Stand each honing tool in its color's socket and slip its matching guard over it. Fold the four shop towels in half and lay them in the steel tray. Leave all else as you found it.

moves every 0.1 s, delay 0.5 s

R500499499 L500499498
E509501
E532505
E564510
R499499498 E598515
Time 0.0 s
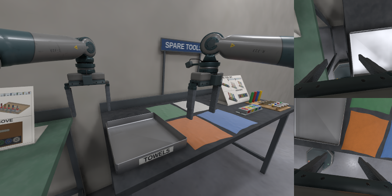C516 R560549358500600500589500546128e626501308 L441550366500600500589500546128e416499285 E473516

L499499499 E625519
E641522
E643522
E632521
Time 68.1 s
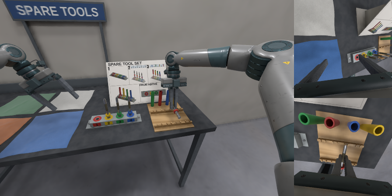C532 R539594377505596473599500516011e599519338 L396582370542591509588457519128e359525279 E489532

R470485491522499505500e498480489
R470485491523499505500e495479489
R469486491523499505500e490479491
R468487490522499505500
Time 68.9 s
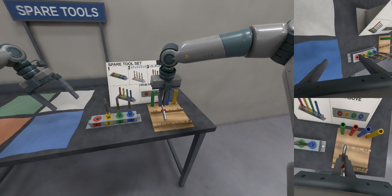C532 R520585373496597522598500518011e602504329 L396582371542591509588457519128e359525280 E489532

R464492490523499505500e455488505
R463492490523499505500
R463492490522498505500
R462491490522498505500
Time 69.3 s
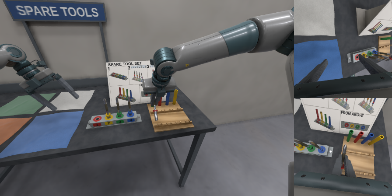C532 R510581371491588547598500519011e596497327 L396582371542591509588457519128e359525280 E489532

R460492489520499505500
R456492488518499504500e430503506
R451493488515500504500e427504502
R446494489513499503500e426505498
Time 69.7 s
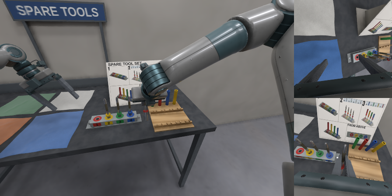C532 R498579368487572568598500520011e583492328 L396582371542591509588457519128e359525280 E489532

R442495489510500502500
R440496489508500502500
R440496490507500502500
R441496493506499502500
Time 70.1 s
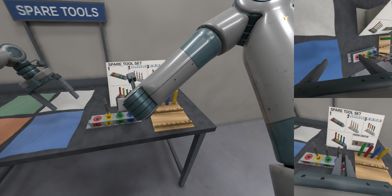C532 R484576365482553583598500521011e562492330 L396582371542591509588458519128e359525280 E489532

R446497499505499501500
R451497505504499501500
R458499512503499501500
R465500517
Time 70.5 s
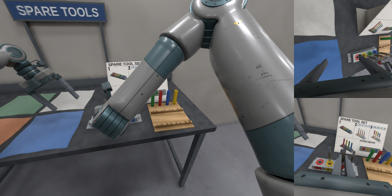C532 R465575362481542589598500521011e538494329 L397582371542590509588457519128e359525280 E489532

R473503518
R481505517
R488508512
R494509507
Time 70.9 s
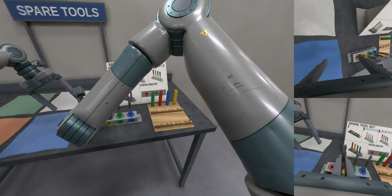C532 R447575361481536591598500521011e521498326 L397582371542590509588457519128e360525280 E489532

R498507503
R500505501
hold
hold
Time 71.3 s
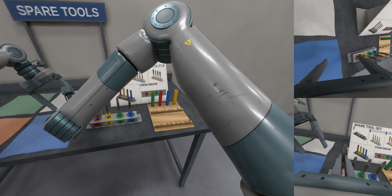C532 R436576366480535592598500521011e515502325 L397582371542591509588457519128e360525280 E489532

R501499499501500500500
hold
hold
hold
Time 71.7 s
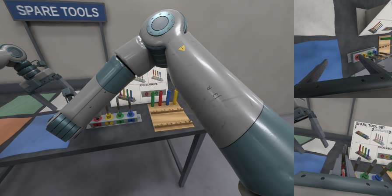C532 R434579368480535591598500522011e514505326 L397582371542590509588457519128e359525280 E489532

R502500499
R502502499
R502504498
R501505498
